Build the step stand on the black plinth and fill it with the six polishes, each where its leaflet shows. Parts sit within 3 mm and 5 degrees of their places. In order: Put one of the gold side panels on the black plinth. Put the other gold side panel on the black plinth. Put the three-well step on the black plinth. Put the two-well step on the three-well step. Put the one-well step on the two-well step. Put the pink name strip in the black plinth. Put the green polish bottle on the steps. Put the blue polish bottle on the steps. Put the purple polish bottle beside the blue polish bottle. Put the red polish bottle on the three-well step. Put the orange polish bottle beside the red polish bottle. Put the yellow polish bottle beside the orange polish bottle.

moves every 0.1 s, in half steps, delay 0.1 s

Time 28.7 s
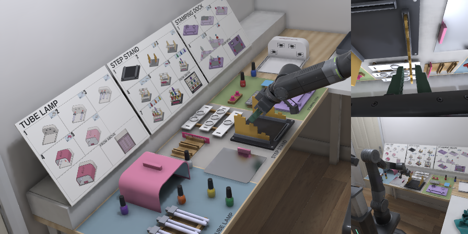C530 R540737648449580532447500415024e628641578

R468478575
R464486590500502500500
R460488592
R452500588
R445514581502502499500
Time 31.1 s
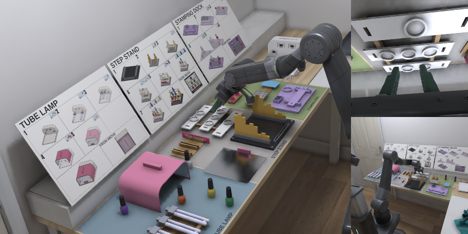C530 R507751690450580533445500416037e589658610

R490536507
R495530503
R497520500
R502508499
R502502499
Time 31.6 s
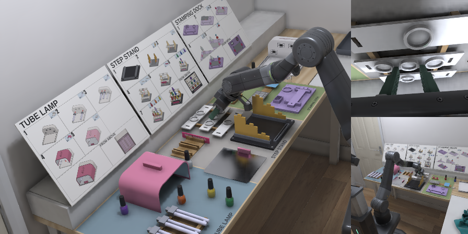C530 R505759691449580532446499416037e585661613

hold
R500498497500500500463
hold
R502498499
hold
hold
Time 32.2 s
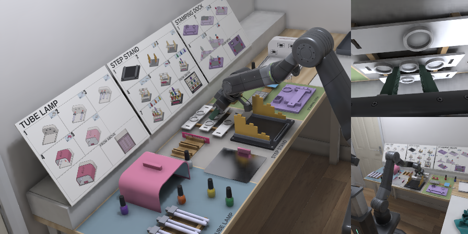C530 R505759691449580532446499416035e585661613

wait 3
R505484497
R513466491
R534448478
R553440464
R567434457
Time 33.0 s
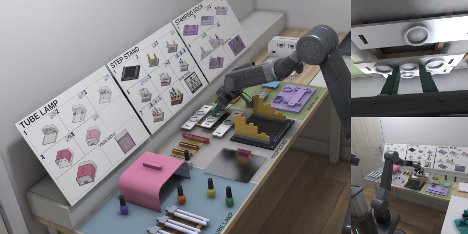C530 R510751688449580532446499416035e593655607

R572432453
R572432453
R572434453
R576442451
R580452447
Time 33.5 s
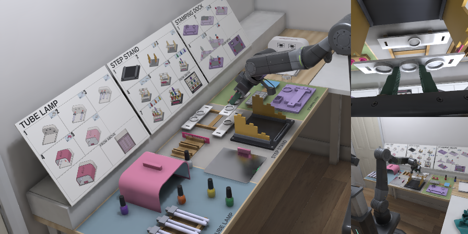C530 R530734676449580532446500416035e615644591

R584480445
R586510446
R582538449
R572552453
R554556466
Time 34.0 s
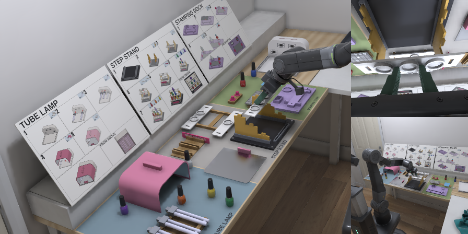C530 R552735662449580532446499416034e631641578

R535552477
R515544490
R502536499
R498522501
hold
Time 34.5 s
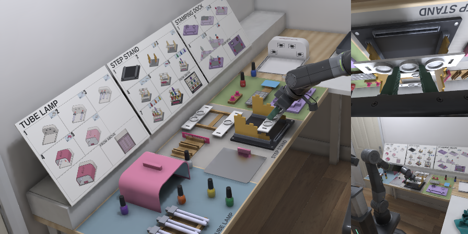C530 R558747658449580532446499416034e629641580

hold
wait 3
R500500500
R497500500
hold
R500500500
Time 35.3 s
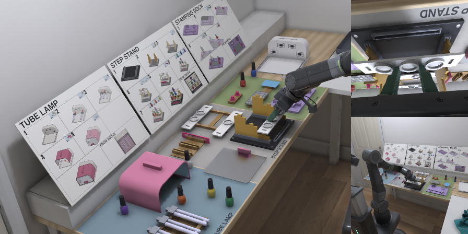C530 R558748658449580532446499416034e629641580

hold
hold
R500502500
R498506501
R497508502
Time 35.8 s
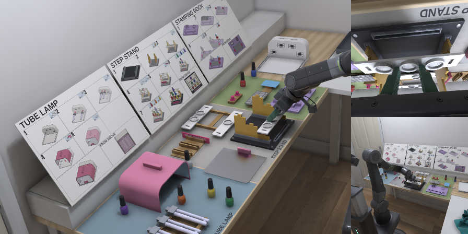C530 R558748658449580532446499416034e628641581

R497510500
R499510498
R502510499
R502510499
R500510500
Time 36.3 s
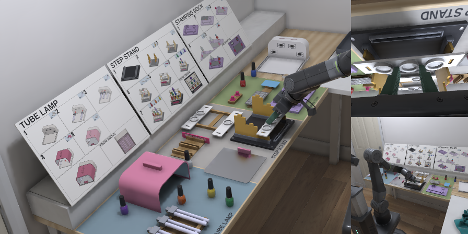C530 R557751658449580532446499416034e626642582

hold
hold
R502500499499500498510
R500500500499500498503
hold
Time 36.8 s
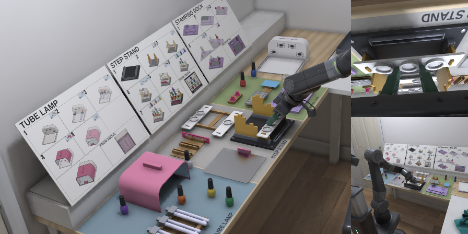C530 R557752658450581532446499416034e625642583

R499500498
hold
hold
R502496499
R502482499
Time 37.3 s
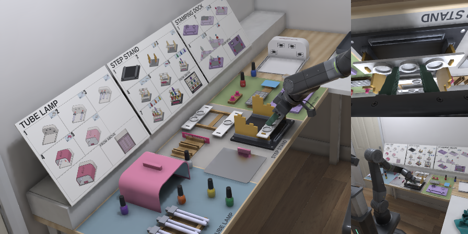C530 R557752658450581531446499416037e625642583

R500464500
R498444501
R492432503501500502540
R472446513501500502540
R450470526500500500540
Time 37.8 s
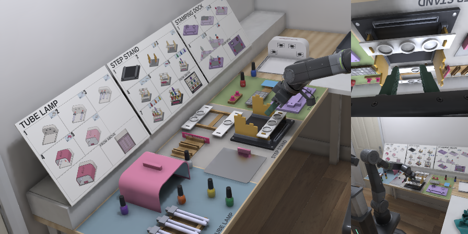C530 R555738660449580532446499416046e631641578

R428490540500500500540
R413500547501500502531
R407506549
R407506549
R410504550503502500500
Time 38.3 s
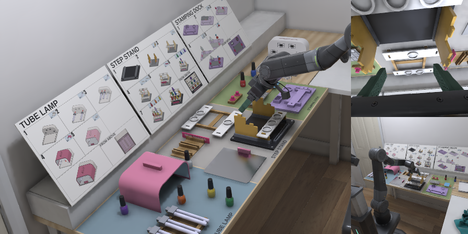C530 R532738672449580532446500416098e613645592

R409504548
R409502548
R410504550502500503500
R412506548
R412510548
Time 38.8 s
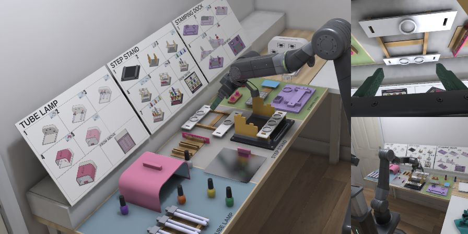C530 R507740686449579533445500416098e594654604

R419526545
R432540539
R454538528
R474526516
R492512506
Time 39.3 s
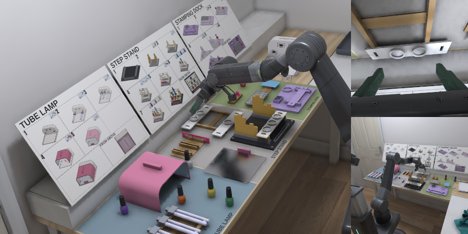C530 R491749695449579533445500416098e579665614

hold
hold
hold
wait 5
R497510502
R490524507
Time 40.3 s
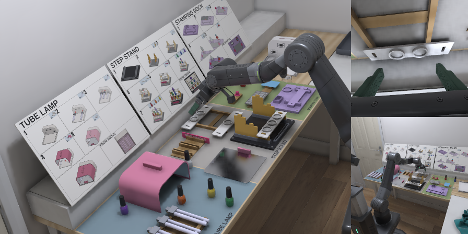C530 R490750696449579534445500416098e579666614

R489534508500498500500
R490534507
R495530503
R498520501
R502510499
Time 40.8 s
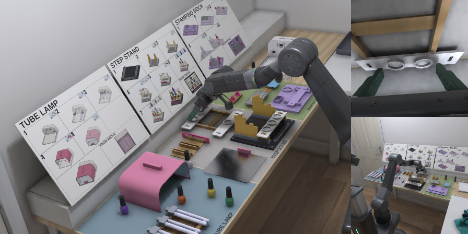C530 R488759698449579533446500416098e575671617

hold
hold
R500496497501500502460
R499498498501500502460
R500498500500500500460
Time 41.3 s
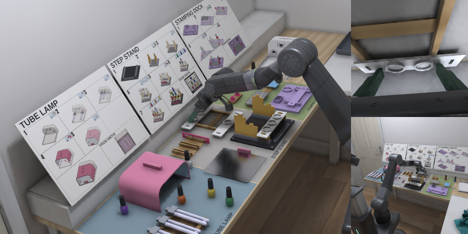C530 R488759698448579533446500416098e575671617

R502498499
R502498499500500500460
R502498499500500500490
R502498499500500500490
R502498499500500500490
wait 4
R504482495
R511466492
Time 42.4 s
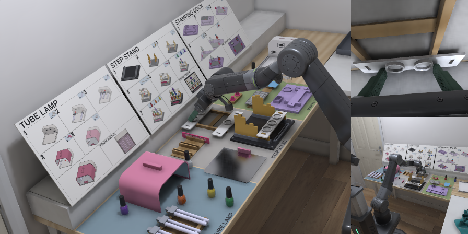C530 R488758698449579533446500416087e575670617

R532452480
R550444467
R563436457
R569438456
R573442455
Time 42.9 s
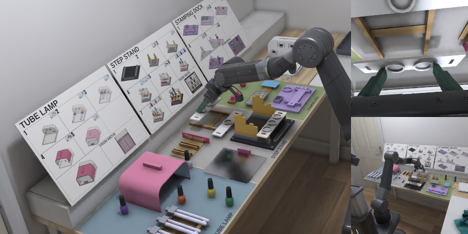C530 R501743689448579533446500416087e589657608

R575446454
R579452453
R584462452
R588472452
R591480452
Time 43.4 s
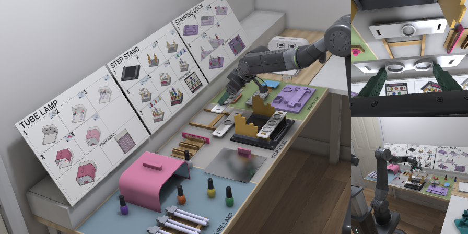C530 R523732676448579533446500416087e609646594

R594488452
R592492454
R583496458
R569502466
R545524477
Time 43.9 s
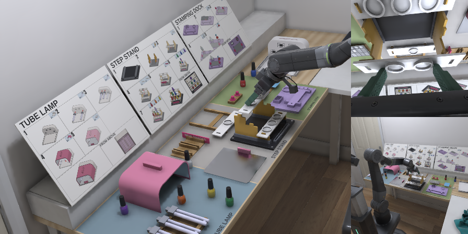C530 R546730665448579533446500416087e628641580

R522544489
R503546498
R498536501
R498520501
hold
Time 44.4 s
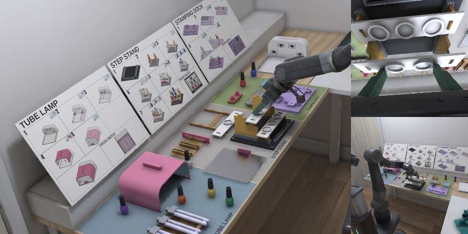C530 R549740664448579533446500416087e625642583

hold
hold
R497500500
R496504501
R494508502
R497508502
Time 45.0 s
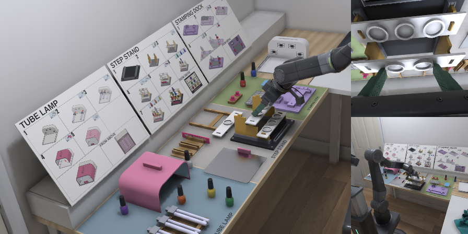C530 R548741664449579533446500416087e624642584

R498508501
R500510500
R499512498
R500510500
R502508499
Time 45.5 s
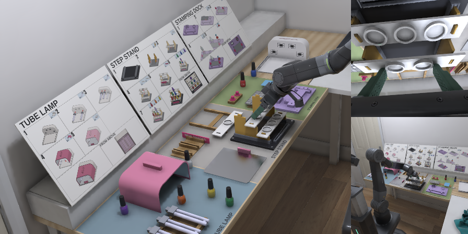C530 R547744665449579533446500416087e622642585

R502504499
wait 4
R500500500
hold
hold
R499500498500500500510
R499500498500500500508
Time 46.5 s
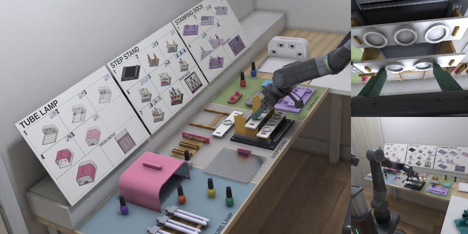C530 R547745665448579533446500416087e622642585

hold
R500500500
hold
hold
hold
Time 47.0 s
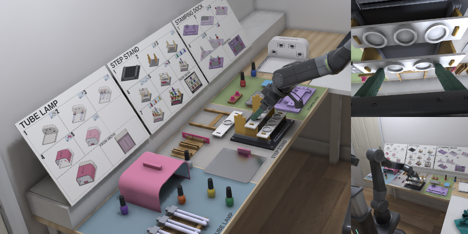C530 R547745665448579533446500416095e622642585

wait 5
R502482499
R500464500499500498460
R494452502497500495460
R482454506494500492460
R456470517493500490500
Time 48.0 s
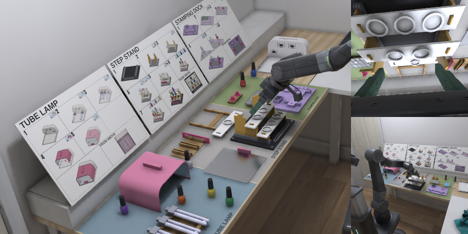C530 R546736665451582531446500416091e624642584

R431492527492500489460
R414510534490500485478
R412522536490502485500
R427544532492502486500
R445562527493500487500
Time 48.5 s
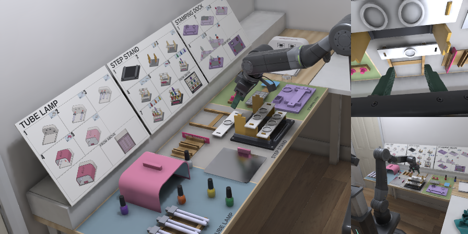C530 R525740674463590524445500416055e603648598

R464558518495500493500
R481540511
R495518503500500500500
R500506500
hold
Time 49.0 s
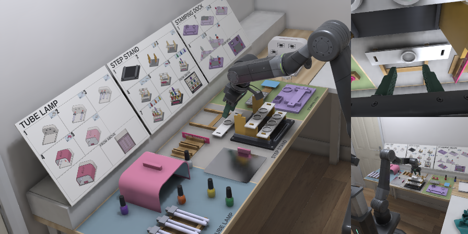C530 R519750677466592522445500416047e595653604

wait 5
R502496499
hold
hold
hold
R497512502
R492526506500498500500
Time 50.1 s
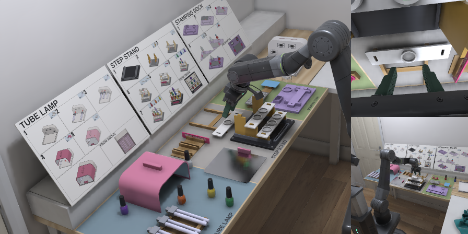C530 R519750678466592522445500416047e594654604

R489534508
R490536507
R495530503
R500520500
R502508499
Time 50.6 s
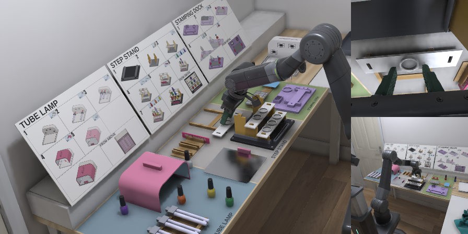C530 R517759679466592522446500416047e590657607

hold
hold
R500498497500498500460
R500498497500498500460
R502498499500500500460
hold
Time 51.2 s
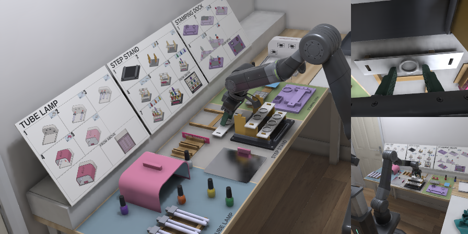C530 R517759679466592521447500415037e590657608

R502498499500500500490
R502498499500500500490
R502498499500500500490
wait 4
R499484498
R502466499
R503440498
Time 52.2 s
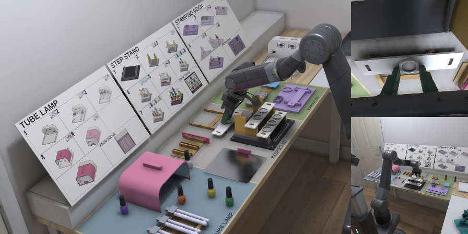C530 R517756679466592521447500415035e591656607

R508420497
R526418489
R549424479
R563432472
R569438470
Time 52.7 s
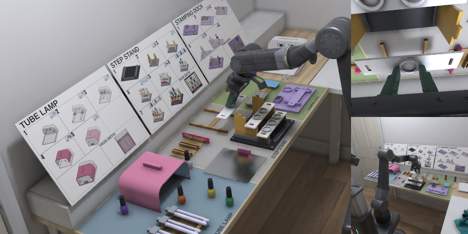C530 R526736675466592521447500415035e604649598

R565448473
R554460479
R534486486
R519508492
R505524497
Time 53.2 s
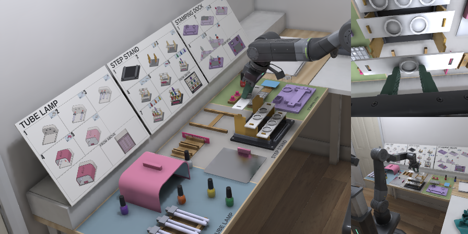C530 R538729671466592521447500415035e614644591

R498528501
R497518502
hold
hold
R500500497
R500504497
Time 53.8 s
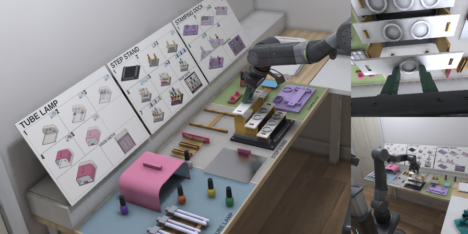C530 R538733671466592521447500415035e613645592

R500508497
R500508500501500502500
R500510500
R502510499
R502510499
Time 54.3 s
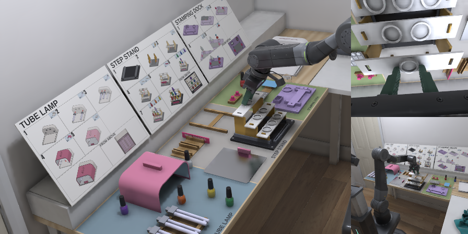C530 R537736671466591521447500415035e612645593

R502510499
R502508499
hold
R500502497
hold
hold
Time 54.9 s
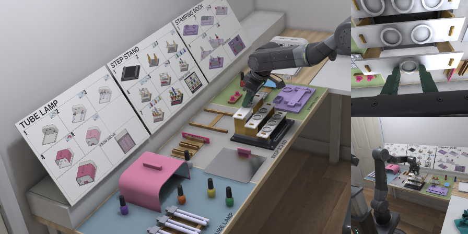C530 R537737671465591522447500415035e612645593

R502494499
R502486499
R502478499
R502480499
R502486499
